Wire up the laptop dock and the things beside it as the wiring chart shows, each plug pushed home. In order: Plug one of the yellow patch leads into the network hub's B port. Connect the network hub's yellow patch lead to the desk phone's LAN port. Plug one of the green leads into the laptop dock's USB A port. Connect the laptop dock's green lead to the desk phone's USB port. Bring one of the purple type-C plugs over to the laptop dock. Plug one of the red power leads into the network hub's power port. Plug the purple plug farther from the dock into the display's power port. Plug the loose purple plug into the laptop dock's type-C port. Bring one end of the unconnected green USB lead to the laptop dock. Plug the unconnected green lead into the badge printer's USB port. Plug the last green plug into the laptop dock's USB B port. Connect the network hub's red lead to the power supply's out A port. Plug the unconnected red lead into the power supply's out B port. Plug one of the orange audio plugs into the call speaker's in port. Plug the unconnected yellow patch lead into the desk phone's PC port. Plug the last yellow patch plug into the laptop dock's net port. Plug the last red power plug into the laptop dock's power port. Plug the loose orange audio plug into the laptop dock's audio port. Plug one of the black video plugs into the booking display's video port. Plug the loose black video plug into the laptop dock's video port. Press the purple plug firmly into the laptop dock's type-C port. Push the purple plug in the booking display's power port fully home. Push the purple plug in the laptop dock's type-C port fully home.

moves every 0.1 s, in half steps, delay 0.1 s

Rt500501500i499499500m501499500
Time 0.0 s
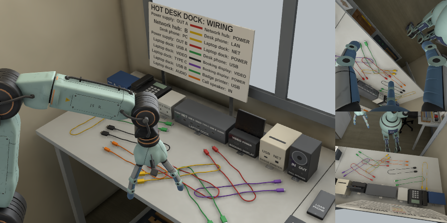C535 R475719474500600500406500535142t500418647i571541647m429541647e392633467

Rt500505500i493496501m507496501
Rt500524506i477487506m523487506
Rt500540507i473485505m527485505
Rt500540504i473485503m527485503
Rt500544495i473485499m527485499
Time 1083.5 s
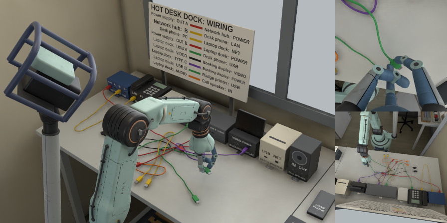C535 R516776549507600494576491435024t500528602i512511648m486505648e459681492

R516498544499420498500
R515498545499420498500
R513496543500422500500
R512496544500422500500
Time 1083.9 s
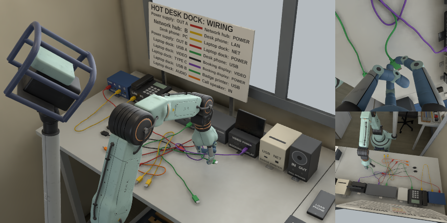C535 R520775558509600499599491491024t500528602i512513648m486505647e462683497

R512496549502420499500
R512496553500422500500
R513494562500424500500
R513494566500434500500
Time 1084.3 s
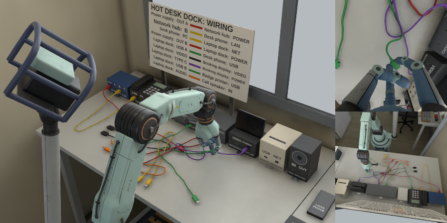C535 R523774569508600504586491549024t500528602i511514648m486504647e466687502

R513494571502458499500
R511492570502482499500
R506494550500494500500
R504496530
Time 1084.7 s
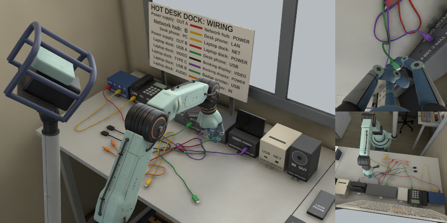C535 R526772585506600507565491575024t500528602i511514648m486504647e471694512

R501498513
R500500504
hold
hold
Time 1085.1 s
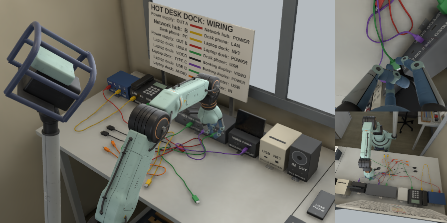C535 R526772589506600506565491576024t500528602i511514648m486504647e472697515

hold
R495504503
R489510509
R484516516502498499500
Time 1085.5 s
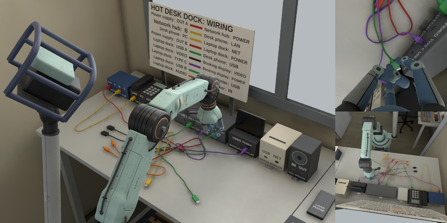C535 R526772589506600507565491576024t500528602i511514648m486504647e472697515

R482520520503496498500
R480522521503494498500
R483524522503492498500
R490528522503494498500
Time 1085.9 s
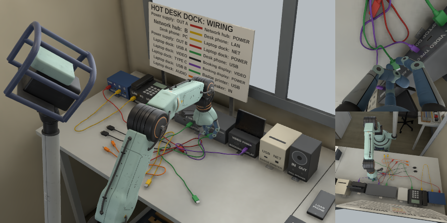C535 R522777594507599509562489578024t500528602i511514648m486504647e471698516

R496526521502496499500
R502518515502498499500
R503510510
hold
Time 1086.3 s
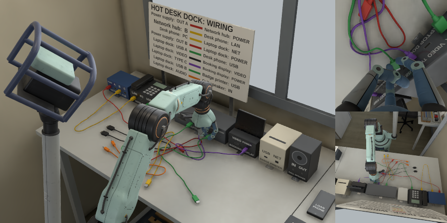C535 R521781598508599510560487579024t500528602i511514648m486504647e472700519

hold
R502500499
hold
hold
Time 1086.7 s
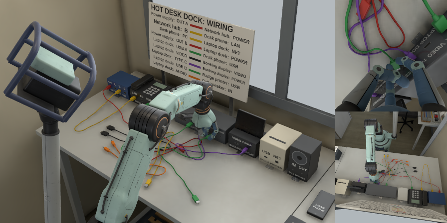C535 R521782598508599510560487579024t500528602i511514648m486504647e472700519

hold
R498498492
R496498481
R494498466500502500500
R493500453498504501500
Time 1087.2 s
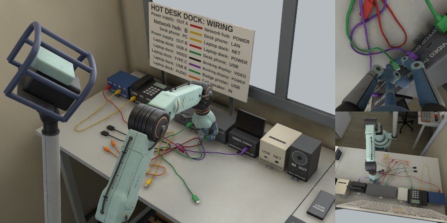C535 R521782596508599510560487579024t500528602i511514648m486504647e471699518

R494502446497506502500
R497504444497510502500
R498506445497510502500
R498508445497510502500
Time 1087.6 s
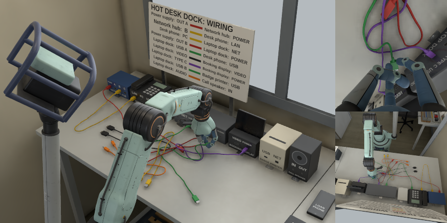C535 R520782585508599509564488576024t500528602i509518648m488500645e469693511

R500512444497510502500
R499514447497510502500
R501516453i515491506m482507511
R500518461498504501500
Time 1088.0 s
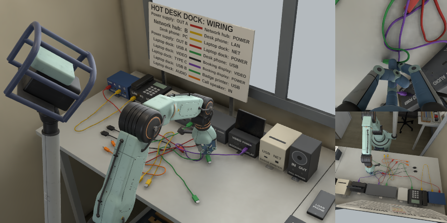C535 R519784573507600506570491571018t500528602i495514641m508499635e467688505

R500510479
hold
R500502500i503496499m490507505
R500500500i501499500m490506505
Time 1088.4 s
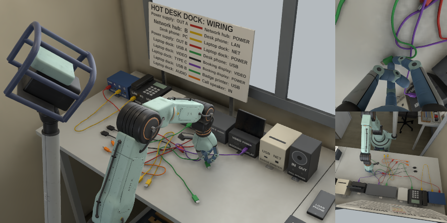C535 R519787567507600506571491570017t500528602i510506647m492505645e466687503

Rm490506505
Ri501502500m490506503
Rm492504501
Rm499499498
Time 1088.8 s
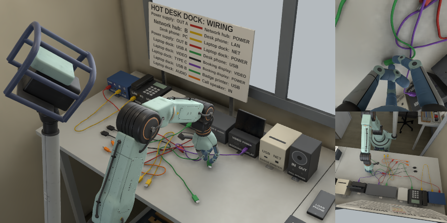C535 R519786567507600506571491570024t500528602i511505647m483511650e466687502

Rm506496497
Rm507496497
Rm507496498
Rm509495497
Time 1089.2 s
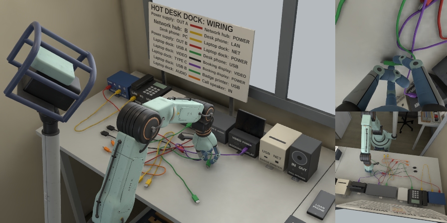C535 R519787567507600506571491570024t500528602i512506646m484509647e466687503

Ri499501500m511494496
Rm510495496
Ri497501500m508497497
Ri494500499m504501499
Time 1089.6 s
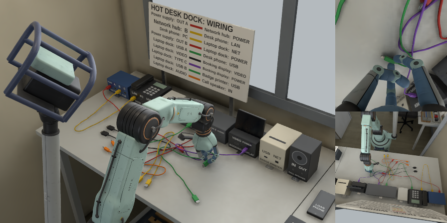C535 R519787567507600506571491570020t500528602i514507647m491504645e466687503

Ri492499498m501504500
hold
hold
hold
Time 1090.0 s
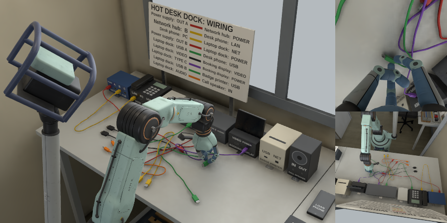C535 R519787567507600506571491570020t500528602i512508648m490506646e466687503

Ri505503500m489506499
Ri509504500m489506498
Ri511506501m489506498
Ri504502500m495503501
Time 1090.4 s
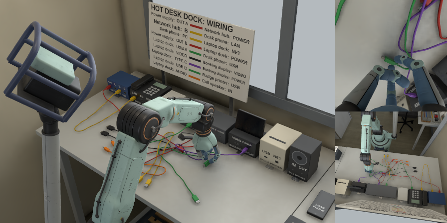C535 R519787567507600506571491570028t500528602i515510648m484510645e466687503

Ri499499499m500500502
Rm503498502
hold
hold
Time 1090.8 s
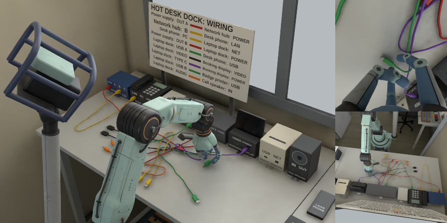C535 R519787567507600506571491570033t500528602i519512647m480512646e466687503

hold
hold
Ri500499500
hold
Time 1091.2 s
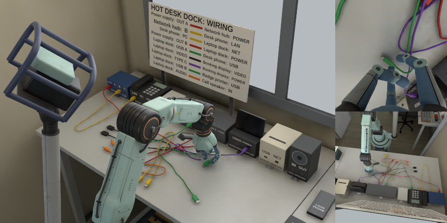C535 R519787567507600506571491570031t500528602i518511647m482511646e466687503

hold
hold
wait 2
R503500498
R508498493
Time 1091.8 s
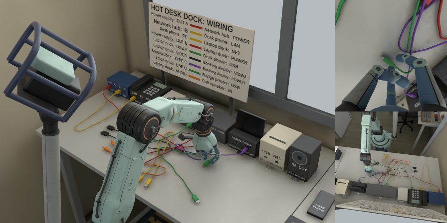C535 R519787567507600506571491570031t500528602i518510647m482511646e466687503

R508490493
R504480495
R503472498
R502470499
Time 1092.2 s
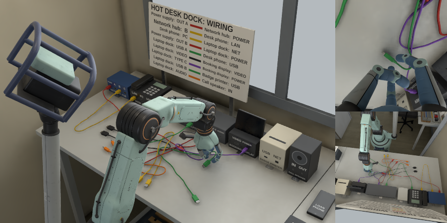C535 R521784566506600506571491570031t500528602i518510647m482511646e466687502

R500480500
hold
hold
R500500500
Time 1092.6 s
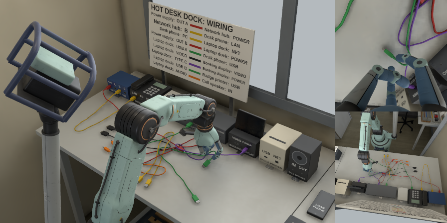C535 R521780566507600506571491570031t500528602i518510647m482511646e465686500

hold
hold
hold
hold
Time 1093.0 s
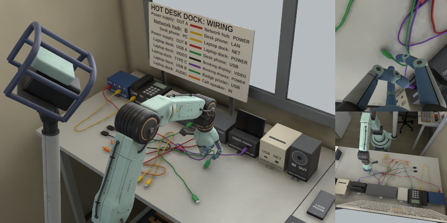C535 R521780566507600506571491570031t500528602i518510647m482511646e465686501

hold
hold
hold
hold
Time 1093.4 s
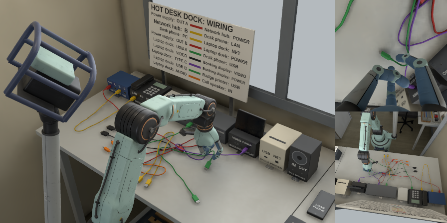C535 R521780566507600506571491570031t500528602i518510647m482511646e465686501

hold
hold
Ri505503500m495503501
hold
Rm496502500
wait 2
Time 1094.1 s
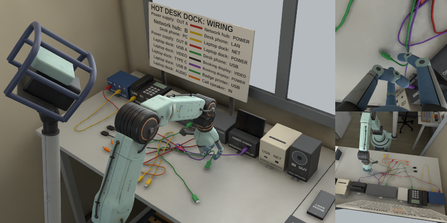C535 R521780566507600506571491570037t500528602i523513647m477513647e465686501

hold
hold
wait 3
R491502480499496503500
R482506464496490505500
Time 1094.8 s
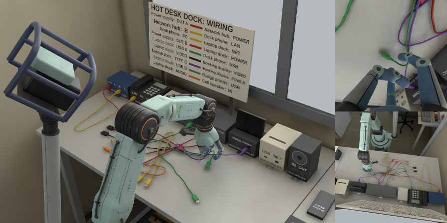C535 R521780566506600506571492570038t500528602i523513647m477513646e465686501

R483510466498484504500
R490518478499484503500
R497522490498488501500
R498522497
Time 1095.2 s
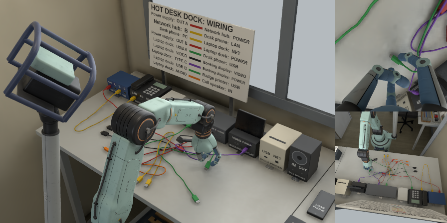C535 R517783559503600505563494577038t500528602i523513647m477513646e463684497

R498520501500498500500
R500518500
R500514500
R502510499500498500500
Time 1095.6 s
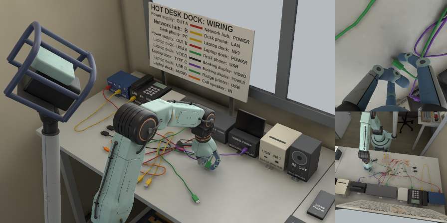C535 R517788559503600504561495579038t500528602i523513647m477513646e464685499

R508506493500490500500
R514502487500480500500
R517500485500472500500
R520500486500466500500
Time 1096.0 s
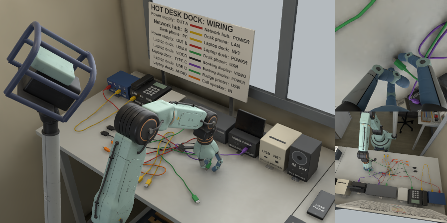C535 R519789557502600505553495585038t500528602i523513647m477513646e465685499

R521500488500464500500
R523500489499464498500
R524500490499464498500
R524500493500464500500
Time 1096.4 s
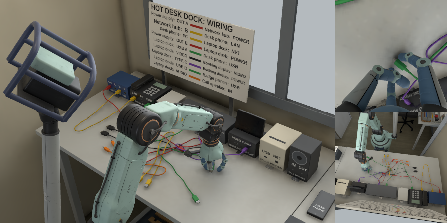C535 R524789555501600505527495596038t500528602i523513647m477513646e467686499

R525500495500464500500
R526500497500464500500
R527500498499464498500
R524502502499466498500
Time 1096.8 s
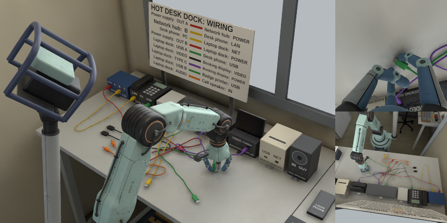C535 R530789554500600506500494600038t500528602i523513647m477513646e470687500

R523500503500468500500
R520500502500474500500
R513502502500486500500
hold
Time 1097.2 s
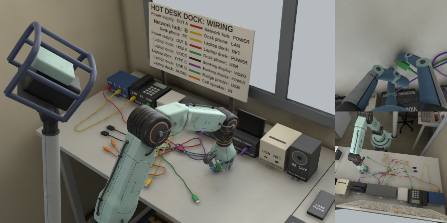C535 R534789554499600505478495597038t500528602i523513647m477513646e473690501

R500500500
hold
hold
hold
hold
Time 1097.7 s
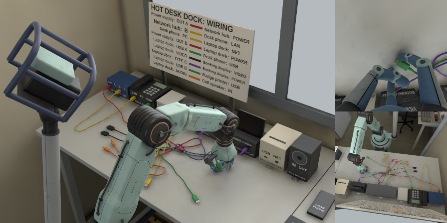C535 R534789554499600505477494597038t500528602i523513647m477513646e474690501

R497490499
R497480499500502500500
R497472499500518500500
R497470499499536498500
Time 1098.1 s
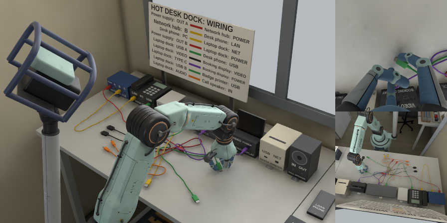C535 R534786554499600505480494598038t500528602i523513647m477513646e473689501

R497474502497558499500
R498480504497576502500
R501486502497582502500
R501488502497584502500
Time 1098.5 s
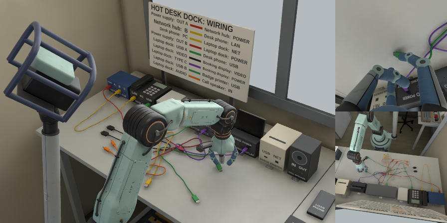C535 R533781554501600503527497596038t500528602i523513647m477513646e471688500

R499488503497582502500
R499490505497582502500
R497492506499582503500
R497492506499584503500
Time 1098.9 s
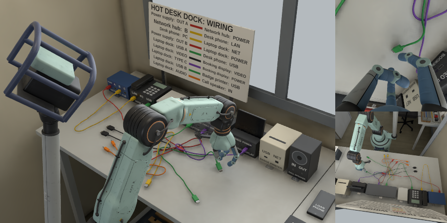C535 R533778555500600500578500562038t500528602i523513647m477513646e471688501

R500492507499584505500
R498496508499582505500
R498496508500584504500
R495496507502582503500
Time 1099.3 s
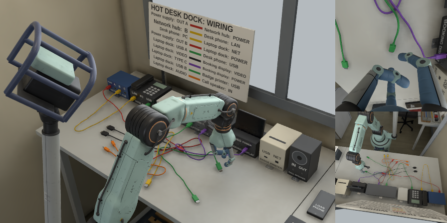C535 R533777557497600500600503502038t500528602i523513647m477513646e472689502

R493498508502582503500
R494500510502582503500
R494502510502584503500
R494504510504582502500
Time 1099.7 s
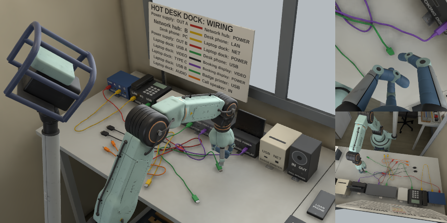C535 R532776559496600503582506443038t500528602i523513647m477513646e472689502

R494508510504574502500
R493510508504562502500
R496512505503538501500
R499510503500516500500
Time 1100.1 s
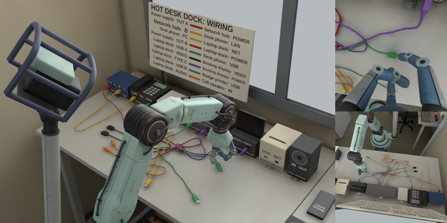C535 R530778561497600508543508410038t500528602i523513647m477513646e471689501

R501506502500504500500
hold
hold
Ri497498499m503498500
hold
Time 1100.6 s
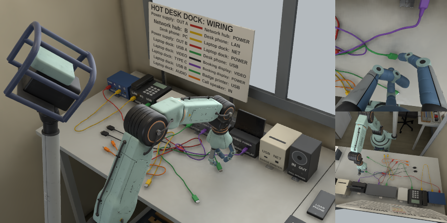C535 R530779561497600508540509409038t500528602i523513647m477513646e471689501

Ri497498500
hold
hold
hold
hold
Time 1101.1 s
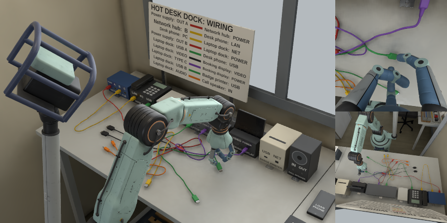C535 R530779561497600508540509409033t500528602i520511647m480511646e471689501

hold
hold
Ri498499500m502499501
Rm502499500
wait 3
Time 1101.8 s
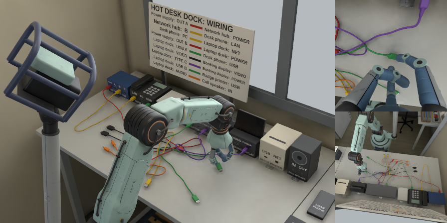C535 R530779561497600508540509409030t500528602i518510647m482510647e471689501

hold
hold
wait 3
R498502501504500502500
R499506503507498505500
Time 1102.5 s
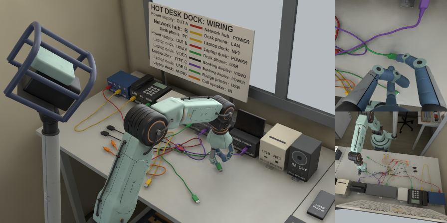C535 R530779561497600508540509409030t500528602i518510647m482510646e471689501

R499508503510498506500
R499510503513498506500
R499510503513498506500
R499510503513498506500
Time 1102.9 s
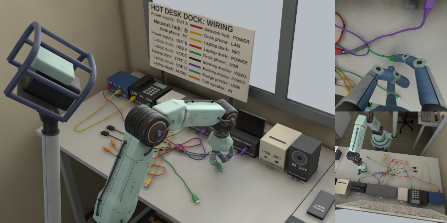C535 R530781562492598516541518410030t500528602i518510647m482510646e472689501

R499510503511498503500
R500510500
R500510500
R500512500
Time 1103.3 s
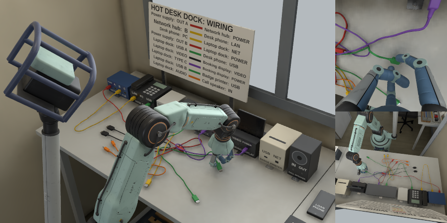C535 R530783563490597522541524412030t500528602i518510647m482510646e473689500

R500512500
R500510500
R500508500
hold
